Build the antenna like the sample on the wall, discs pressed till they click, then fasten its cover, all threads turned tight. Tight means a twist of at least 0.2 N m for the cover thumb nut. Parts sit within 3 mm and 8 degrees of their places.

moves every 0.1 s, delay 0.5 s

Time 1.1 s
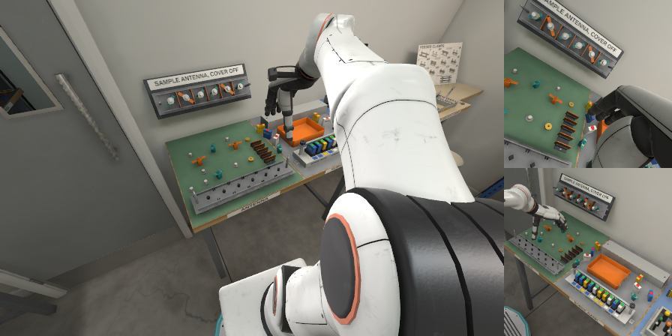C546 R523588391500600500469500595136t521485675i530648677m506649678r482650673l460647646e526535259

hold
B501497500
B502489500
R501500500 B504478500
B506467500
B509458500
B510450501
B511444501
B512440500
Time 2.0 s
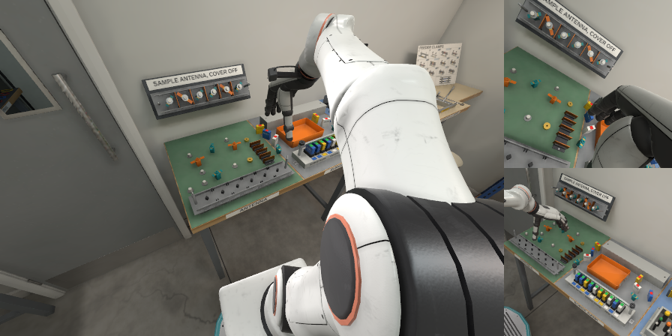C546 R524588391500600500469500595136t521485675i530648677m506649678r482650673l460647646e526534259

B513437500
B513435501
B513436501
B512440500
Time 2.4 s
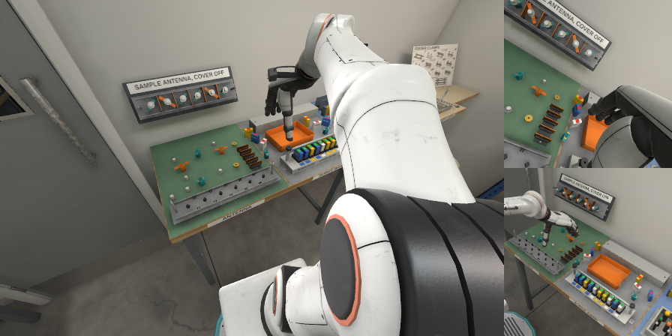C546 R523588391500600500469500595136t521485675i530648677m506649678r482650673l460647646e526535259

B511445500
B509451500
B508458500
B507467500
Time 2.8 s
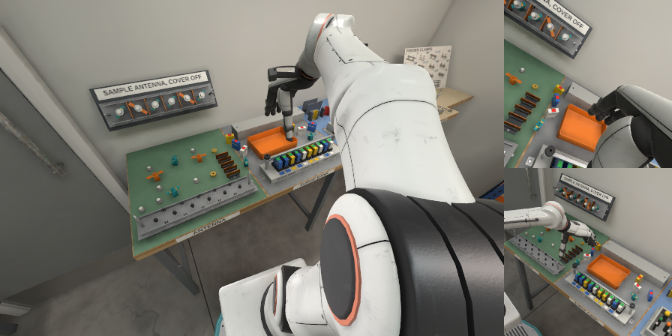C546 R523588391500600500469500595136t521485675i530648677m506649678r482650673l460647646e522535257

B504479500
B502490500
hold
hold
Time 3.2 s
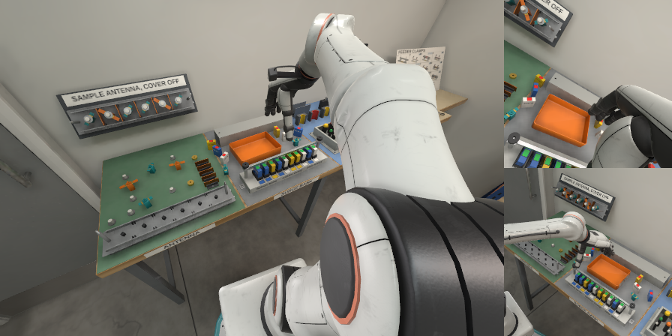C546 R523588391500600499469500595136t521485675i530648677m506649678r482650673l460647646e525535259

hold
hold
hold
hold
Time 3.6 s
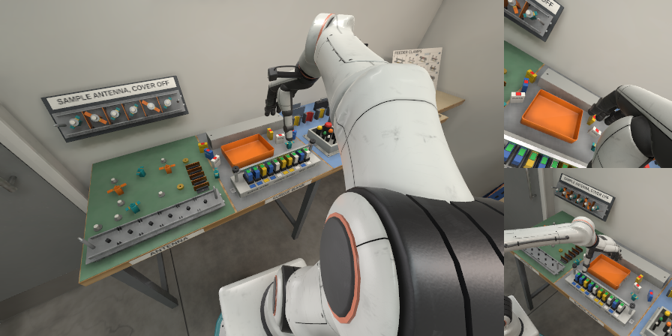C546 R523588391499600499469500595136t521485675i530648677m506649678r482650673l460647646e525535259

Ri501500500m501500500r500485502l500497502
Ri503500500m502500500r501441491l502469509
Ri503500500m503500500r502417458l509424494
Rr503432425l510415454
Rr502470436l506448436
Rl501488453
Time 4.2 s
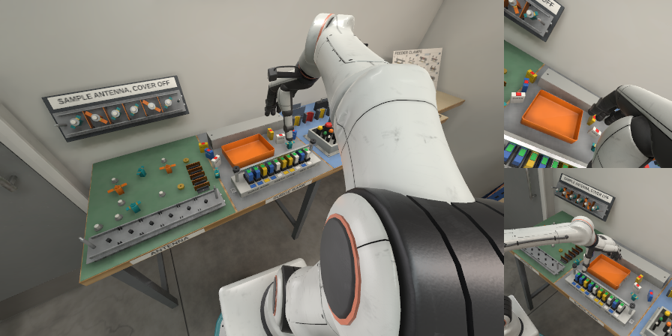C546 R523588391500600500469500595136t521485675i530648677m506649678r482649673l460647646e526535259

Rr501500492l500502479
Ri501498501r501500497l501501493
R497500499t500506501i501491501m500494500l501500496
R493500498t500511502i500486501m500488500
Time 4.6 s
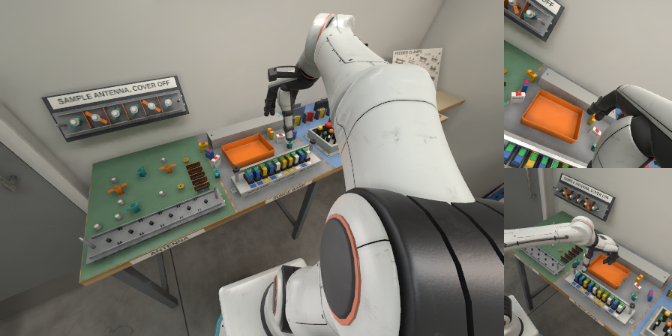C546 R523588391500600500469500595136t521484675i533648677m509649678r485558613l469557620e526535259

R490499497500499500500t500512501i500489500m500488500
R489499496t500512500i500490500m500488500
R486499496501499500500t500510500i500489500m500488500
R481499495501499501500t500511500i500489500m500488500
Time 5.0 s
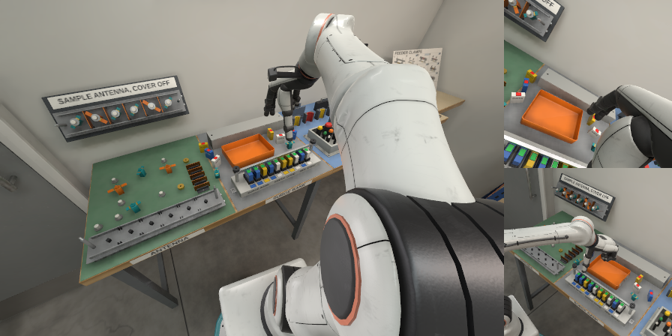C546 R523588391500600500469500595136t521484675i533648677m509649678r486557595l469555587e526535259

R477500493501498501500t500511500i500490500m500488500
R476500493t500510500i500489500m500488500
R475499493501498501500t500510500i500489500m500488500
R474499493501498501500t500510500i500489500m500488500
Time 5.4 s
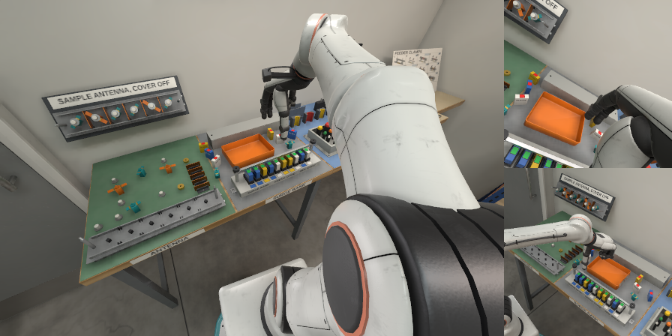C546 R519588390500600499468501595114t522499677i534632678m509635678r486557594l470555585e526535258

R473500492501498501500t500510500i500488500m500488500
R473500492501498501500t500510500i500487500m500488500
R473499493501498501500t500510500i500487500m500488500
R473500493501498501500t500510500i500487500m500488500
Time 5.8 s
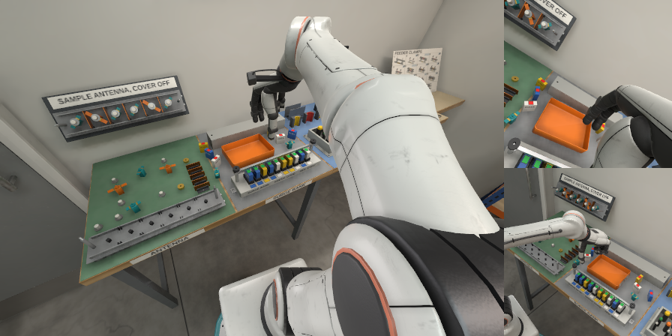C546 R508588387500600501466499594081t522513677i533615678m509617678r486557594l470555585e528535254

R473500493501498501500t500511500i500486500m500488500
R474500492t500511500i500487500m500488500
R473500492501498501500t500512500i500493500m500489500
R474502493t500512500i500496500m500494500
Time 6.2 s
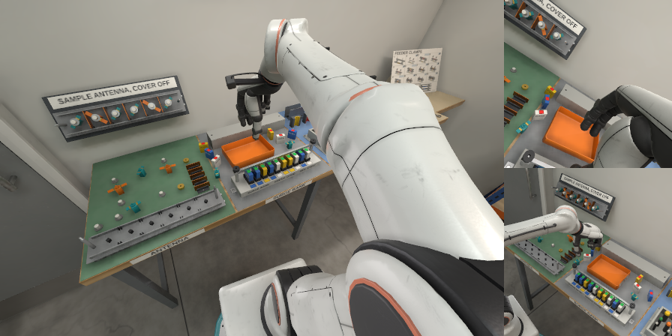C546 R496588384499600503463497593053t522526677i534600678m509601678r486557594l470555585e531536252

R475503493501498501500t500502499i500498499m500499499
R475504493t501510496i499494497m500494497r500501498l500500498
R475506493501498501500t500503500i500500499m500499500r499500500l500500499
R476508494501498501500t499502501i500502501
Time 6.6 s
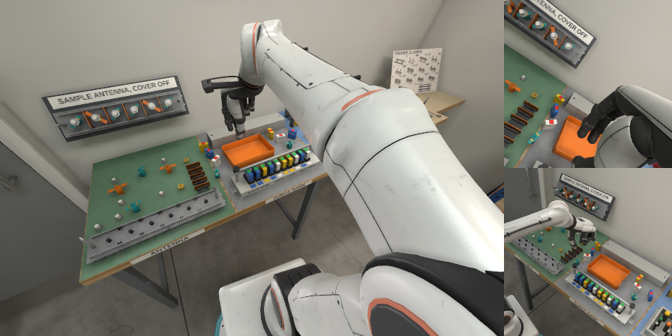C546 R486588381499600504461496592027t522538677i534584679m509587678r486557594l470555585e533536252

R479510494t499499502r500500501
R480513494501498501500t500505499i500498500m500498499
R481515495501498502500t501515495i499492497m500493497r500501496l501501497
R483515495t500501500i500501500m500501500r500500501l501500500
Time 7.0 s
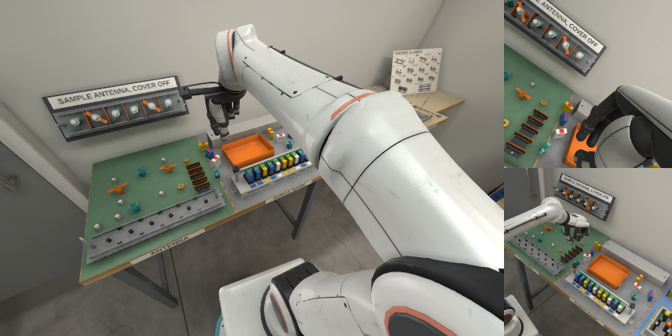C546 R472590378498600505459495591007t522550675i533577677m509579676r486557593l470555584e536536253

R485517495500499501500r500500501
R487518496
R489520497501499501500
R489520497
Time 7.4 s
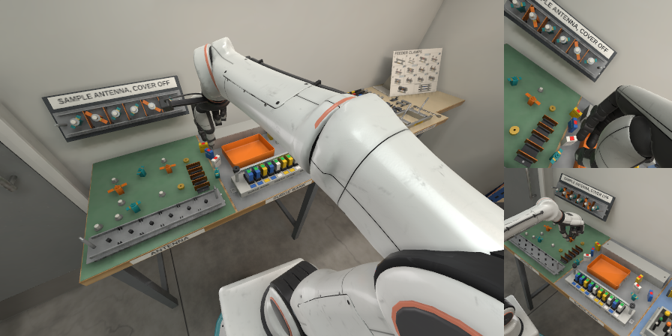C546 R463595376498600507456493590005t522553676i533579678m509579677r486557594l469555584e537536256

R491520497
R493521498
R495521498500499501500
R495521498
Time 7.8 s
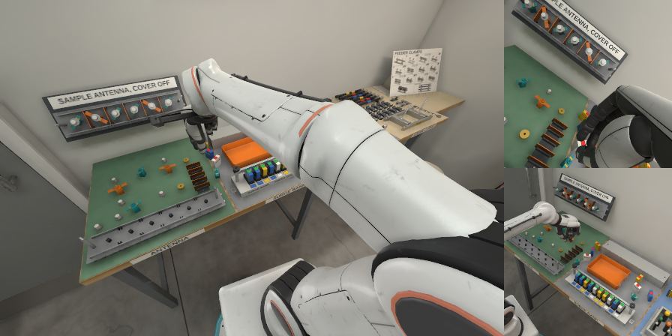C546 R457602374497600507455493589006t521553676i533581678m509580677r486557594l470555584e537535257

R496521499
R497521499
R498520499
R498520499
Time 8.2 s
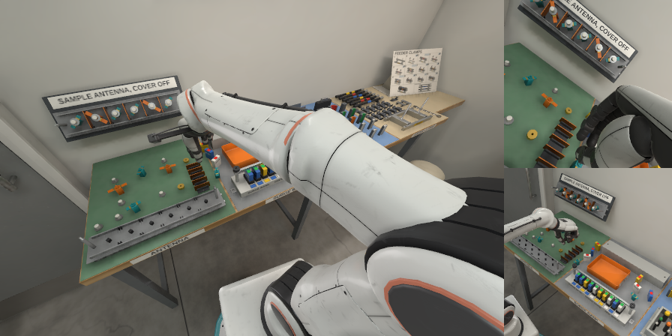C546 R452613373496600507455492589007t521553676i533581678m509581677r486557594l470555584e536535260

R498520499
R499520499
R500520500
R501520500
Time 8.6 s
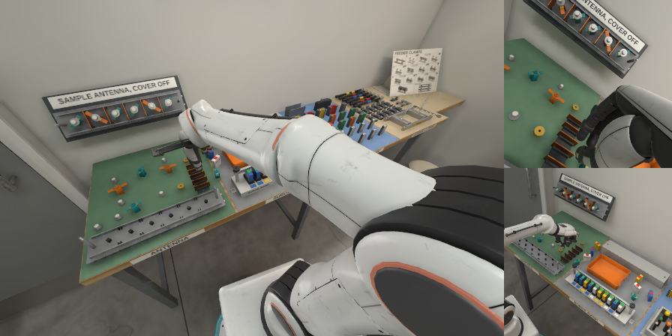C546 R450622373496600507454492588007t521553676i533581678m509581677r486557594l470555584e534534262

R501516500
R501512499501499500500
R501510499
R501510500500500500500
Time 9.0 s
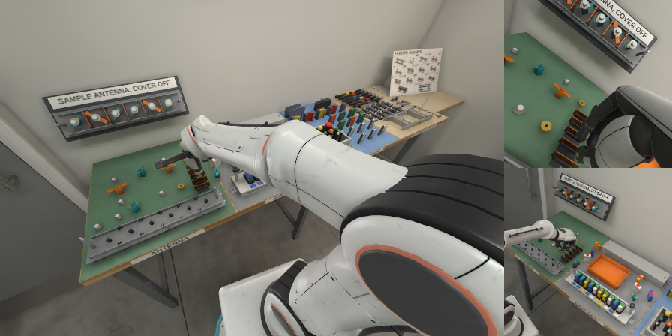C546 R449630372496600507454492588007t521553676i533581678m509581677r486557594l470555584e532534264

R501507500
hold
hold
hold
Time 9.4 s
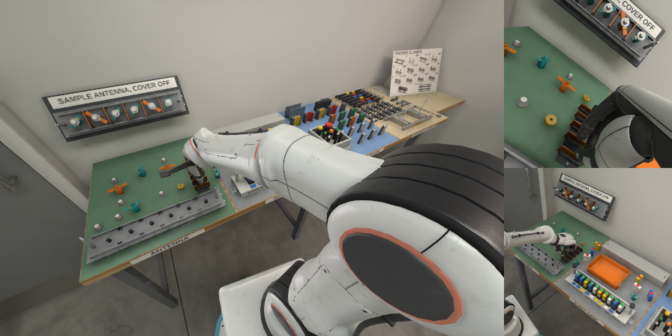C546 R449638372496600508453491588007t521553676i533581678m509581677r486557594l470555584e530534267

hold
hold
hold
R501499500
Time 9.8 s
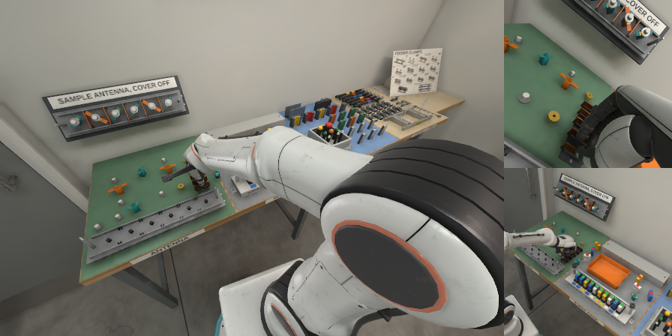C546 R449641372496600508453491588007t521553676i533581678m509581677r486557594l470555584e530534268

hold
hold
R502505499500501500500
R503510497
R502512497
R501510499
R501507499
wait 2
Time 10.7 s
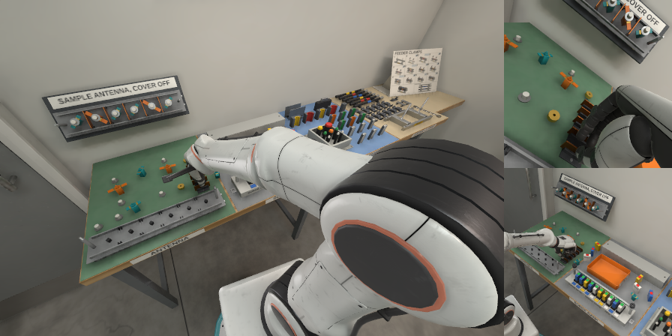C546 R450643372496600507454492589007t521553676i533581678m509581678r486557594l470555584e529534268

Rt500503500i500497500m500498500
Rt500505500i500495500m500496500
Ri500495500m500496500
Rt500504500i500495500m500496500
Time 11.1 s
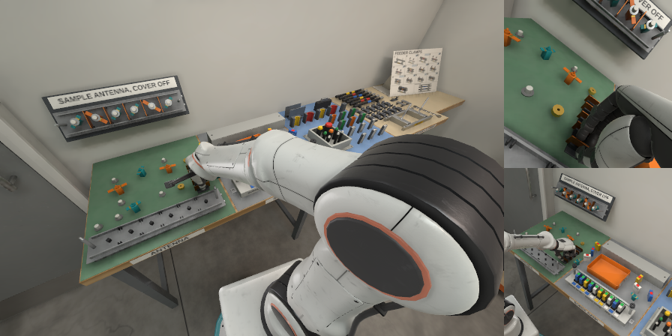C546 R450646371496600508454491588007t521553676i533581678m509581678r486557594l470555584e528534269

Rt500502499i500498499m501500500
Rt501506498i499497499m500499499r500500498l500500499
Rt501510497i499496498m500497498r500500496l501500496
Rt501510497i499495498r500500496
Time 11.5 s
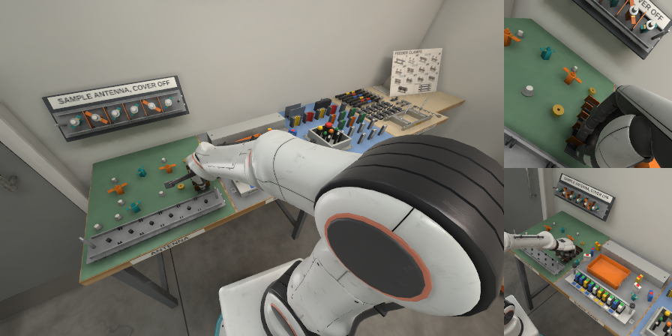C546 R450646371496600508454491589001t521556677i534577678m509578678r486557594l470555584e528534269

R501497500t501510497i499494498m500495498r500500496l501501496
R501488500r500500496l501501496
R501479500m499495498r500500496
R501479497500495500500r500501496l500501497
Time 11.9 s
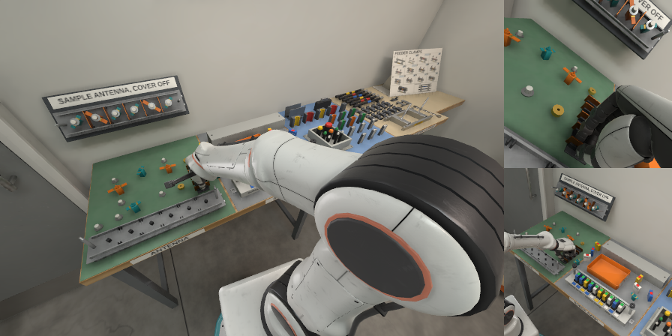C546 R450646371496600508454491589000t522556677i534577679m509578678r486557593l470555584e528534269

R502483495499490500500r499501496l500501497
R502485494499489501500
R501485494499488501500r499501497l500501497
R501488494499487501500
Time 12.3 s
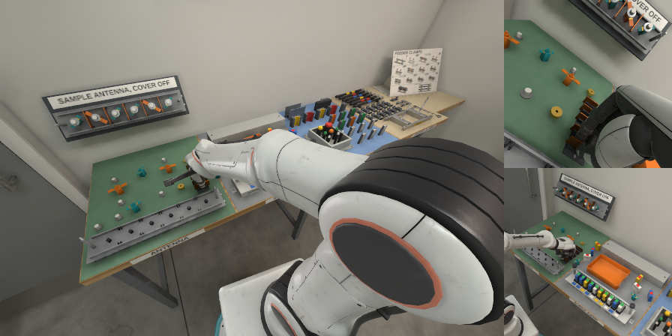C546 R450642371496600508454491589000t522557677i534576678m509577678r486557586l471556578e530534267

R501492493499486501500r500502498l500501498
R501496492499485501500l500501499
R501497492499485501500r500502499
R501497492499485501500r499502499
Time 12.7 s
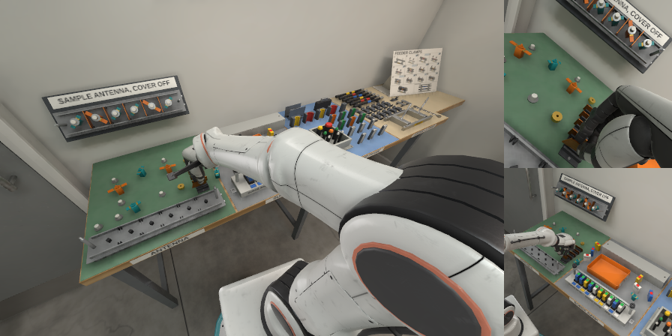C546 R450635369495600506441492580000t522561675i534574678m508574677r486558582l470558574e533534263

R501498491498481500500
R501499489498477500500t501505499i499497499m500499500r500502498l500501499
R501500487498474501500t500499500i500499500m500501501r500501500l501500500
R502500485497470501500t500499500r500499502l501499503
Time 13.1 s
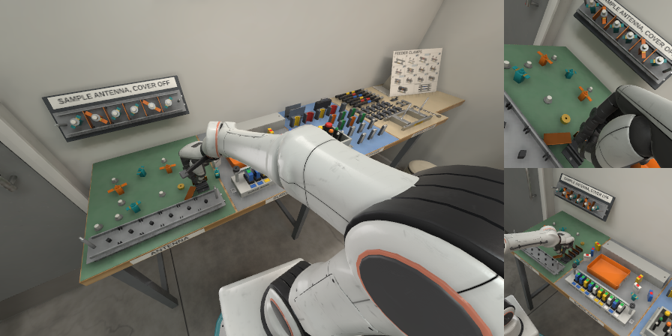C546 R450632365492600504425491565000t522561675i534574678m508574677r486560580l469559572e533534262

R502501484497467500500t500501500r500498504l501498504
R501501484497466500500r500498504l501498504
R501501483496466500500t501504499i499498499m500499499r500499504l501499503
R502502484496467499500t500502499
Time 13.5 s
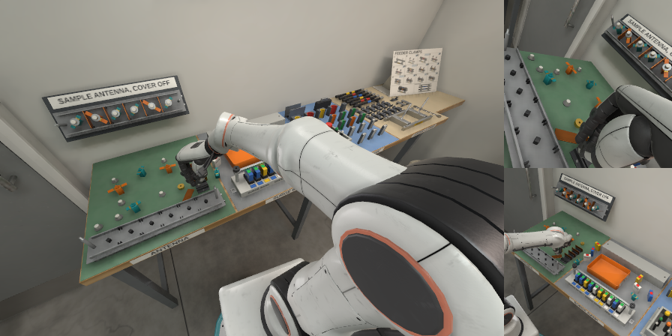C546 R450631360491600501407491536000t522561676i534574678m508575677r486562579l469560572e530534265

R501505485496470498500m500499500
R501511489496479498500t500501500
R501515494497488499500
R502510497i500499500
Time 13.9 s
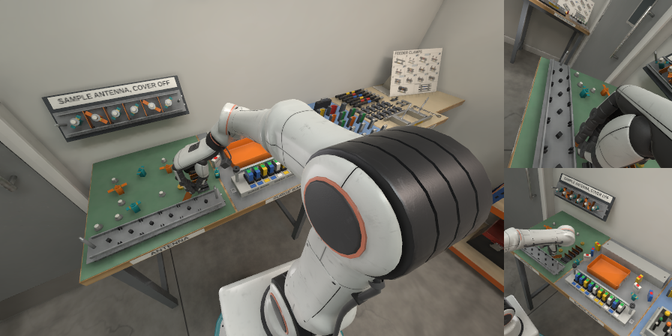C546 R450631353492599494401491486000t521560676i534574678m508575677r486559584l469557576e525534277

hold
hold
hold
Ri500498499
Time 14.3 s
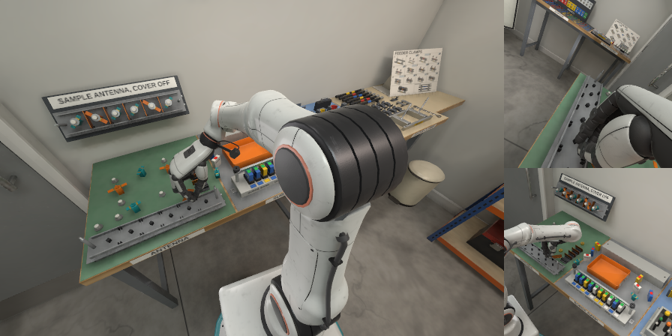C546 R450634348496599489410491457000t521560676i533574678m508575678r486559586l469557577e521535285

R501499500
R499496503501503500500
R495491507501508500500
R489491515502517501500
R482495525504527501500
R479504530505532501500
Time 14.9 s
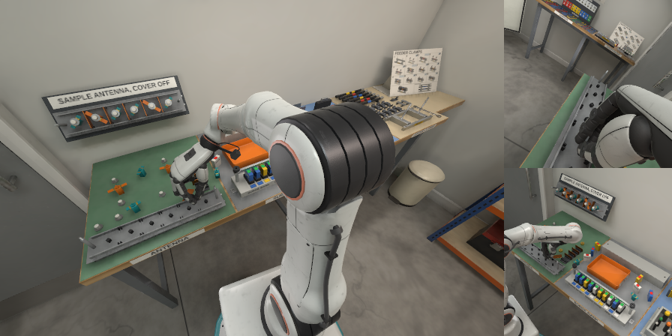C546 R450636348496599488411491455000t521560676i534574678m508575678r486559586l469557577e519536288

R478512530506533501500
R484519522506525501500
R492524510505513502500
R499519502
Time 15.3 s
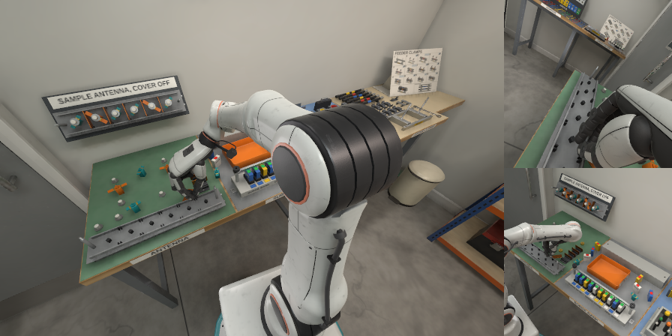C546 R446633353494599491404492473000t521560676i534574678m508575678r486559586l469557577e521535285

R501508500
R501500500501500500500
hold
R501500499
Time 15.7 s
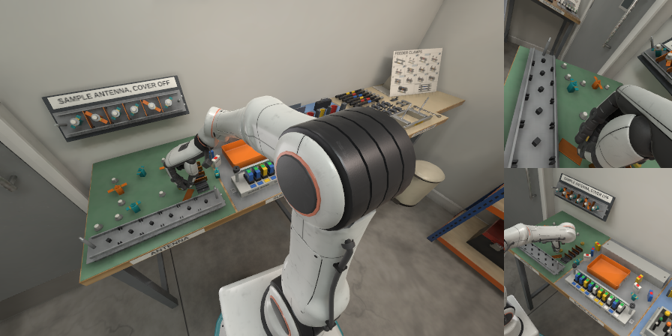C546 R438640365493600499401493513000t521560676i534574678m508575678r486559586l469557577e520535284

R501500499
R500503497
R499510493501499501500
R499513493501498501500
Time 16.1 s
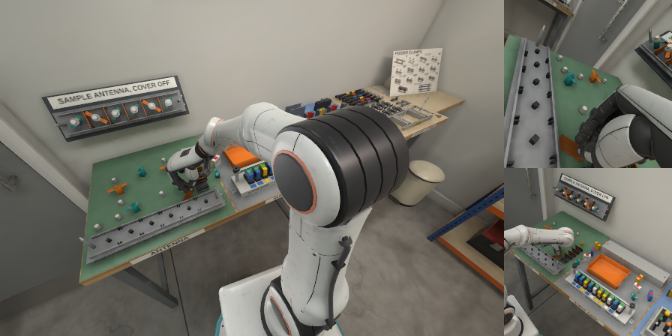C546 R438644365492600501401492514000t521560676i534574678m508575678r486559586l469557577e520535284

R500512497
R498508498500496500500
R494504497500491500500
R490501495500485500500t501502499
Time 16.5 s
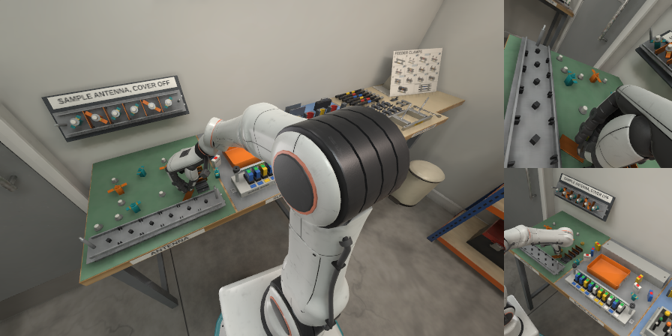C546 R438645364492600501401492514000t521560676i534574678m508575678r486559586l469557577e520535284

R488501494500481500500t501505498i499498499m500498499
R487501493499480500500
R487501493499480500500r500500499
R487500494499480500500
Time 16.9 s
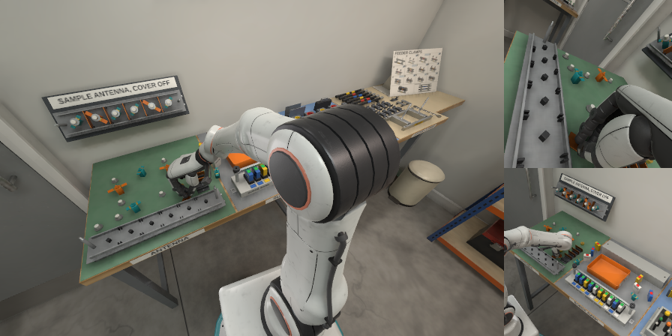C546 R436649363491600501401491508000t521559676i534573678m508575678r486559586l469557577e518536287

R488499494499481500500
R492490496499487500500
R497477498
R500470499t501505499i499497500m500498499r500500499l501500499
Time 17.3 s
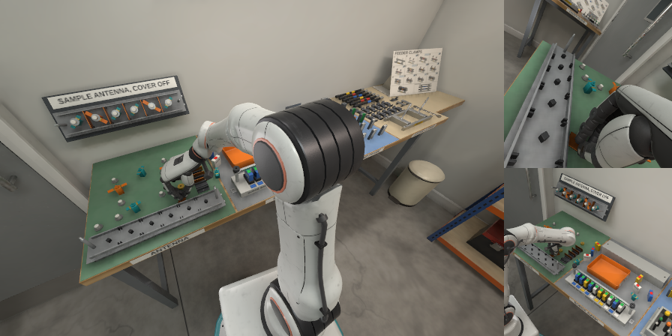C546 R432650360491600500402491484000t521560676i534573677m509574677r486559586l469557577e514538293

R501472499t501506498i499497499r500501498l500501498
R501481500t501507498i499496499m500497499r500501497l500501497
Rt501508497i499496498r499501497
Rr499501497l500501498
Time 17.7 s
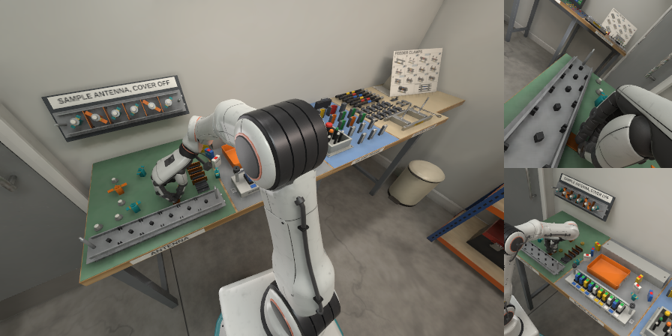C546 R426647358492600497409491459000t521560676i534574677m509574677r486559585l469557577e509540299

Rt501504499i499498499m500499499r500501496l500501497
Rt501501500i500499500m500500499r500500499l500500499
Rt500498501i500504502m500499499
Rt500482504i502519505m499489488r500500502l501499501
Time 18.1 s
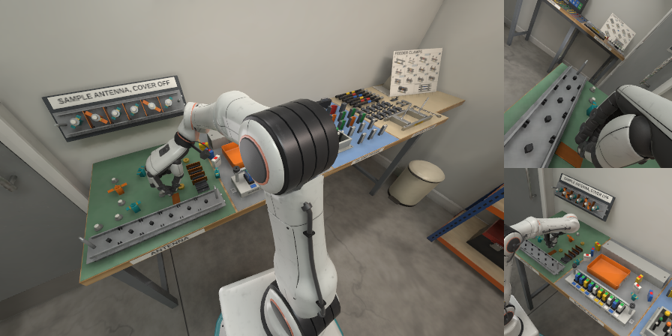C546 R426637358492600497409491459000t521561676i534573678m509574677r486560583l469558575e511539297

Rt499460505i498545505m498481464r500499505l501499502
Rt499441501i492554500m499486442
Rt501446496i489548494m501499448r500498510l501498507
Rt501465494i491527494m502504473l501498505
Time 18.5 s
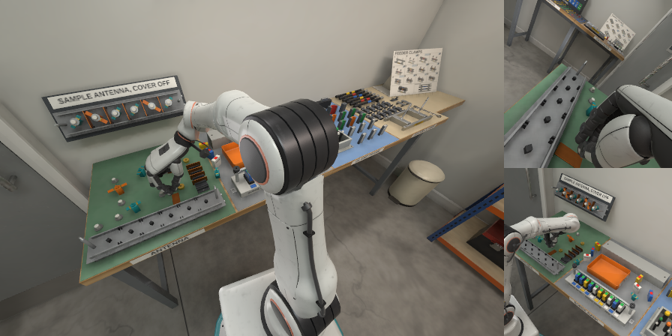C546 R426637358492600496409491459000t521560676i533574678m509575677r486561579l468559572e511539297

Rt501483496i495519495r500499507
Rm501502495l500500502
Rl500500502
Rm500502497l500500502
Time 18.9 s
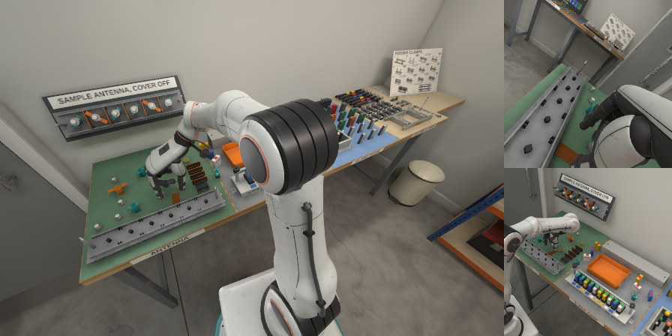C546 R426637358492600496409491459045t520521681i532618684m507555637r486559584l469558575e511539297

Rt500510501i499494501l501500504
R501500499t500516501i499488501
R501501499t500515500i500489500l501500502
R501501500t499512500i500493499
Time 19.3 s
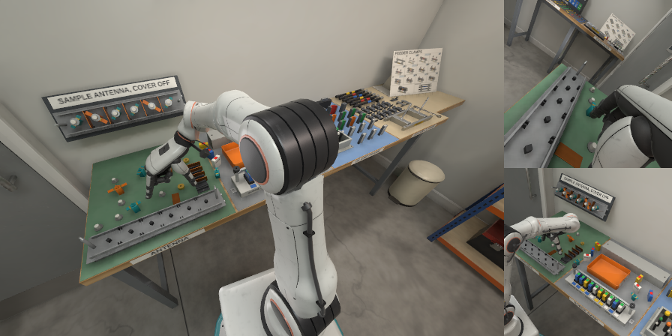C546 R426637358492600496409491459097t522485675i522646677m509560609r486558593l469556580e511539297

R501501500t499512500i500493499
R501501500501500500500t500514501i500489500
R501501499t500512500i500489500
R500501499t501510499i500488500
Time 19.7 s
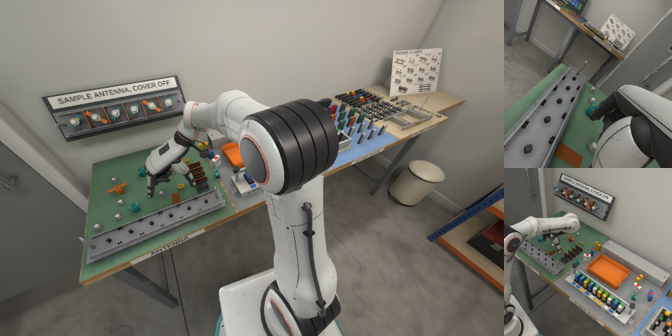C546 R426637358492600496409491459084t522494677i521638679m509562606r486558594l470556584e511539297

Rt500508494i500488494
R501501500500500499500t500508488i500488488
R501501500t500508485i501488480
R500501499t500503492i502490485
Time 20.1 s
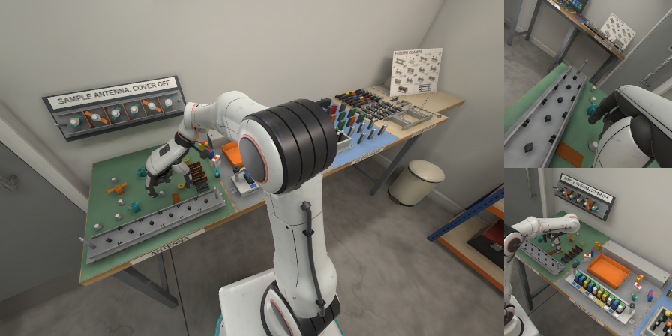C546 R426638358492600497409492459058t521513677i521624678m509562606r486558594l470556584e511539297

R501501499t502505490i502496492
R501501499t502508493i501497498
R501501500t501505494i500497499
R501501500t500502498i500497500
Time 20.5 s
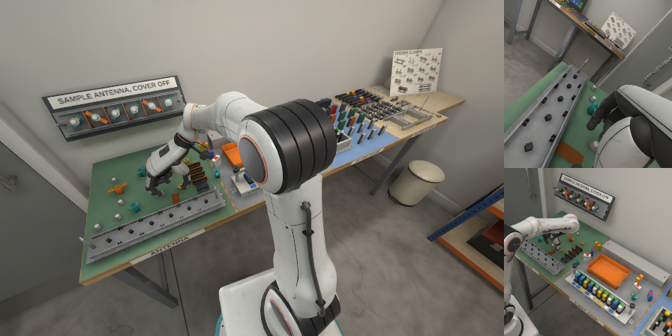C546 R426639358493600497409492459037t522526668i522606668m509562606r486558594l470556584e510540298

R501502500501501499500t500501499
Rt500501500
R500501499500500500500t500502500
hold
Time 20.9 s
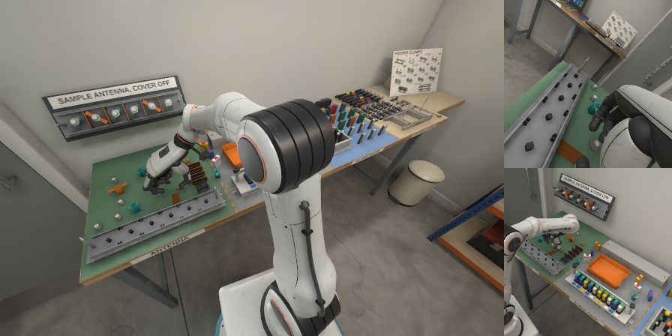C546 R426640358493600497409493459025t524534656i524599656m509562606r486558594l470556584e510540298

R501501499
R501501499
R501501500
R500501500
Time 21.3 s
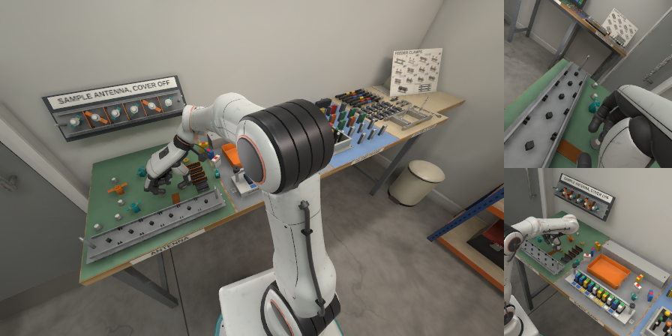C546 R426641358494600498409494459023t523535654i524596657m509562606r486558594l470556584e510540298

R500501500501500499500
R501501499
R501501499
R501501500500501500500
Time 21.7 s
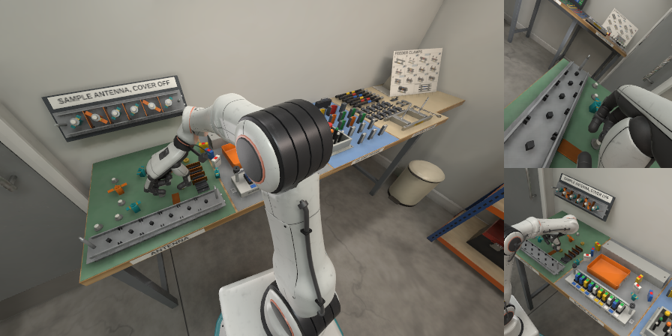C546 R426642358494600498409494459022t523536654i524596657m509562606r486558594l470556584e509540298

R501501500
R501501499
R501501499
R501501500
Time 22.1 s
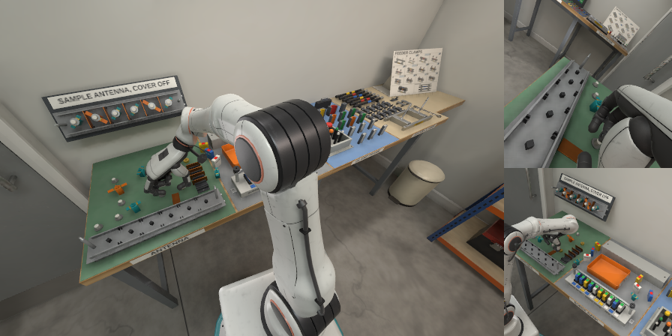C546 R425643358495600498409495459022t523536654i524596657m509562606r486558594l470556584e509540298

R501501500
R500501500501500499500
R500501499
R501501499
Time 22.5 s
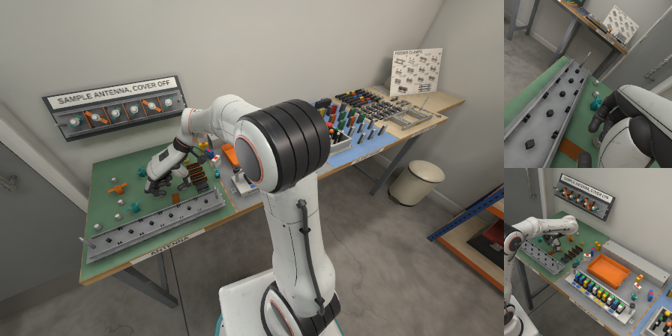C546 R425644358495600498408495460022t523536654i524596657m509562606r486558594l470556584e509540298

R501501500
R501501500
hold
R501500499
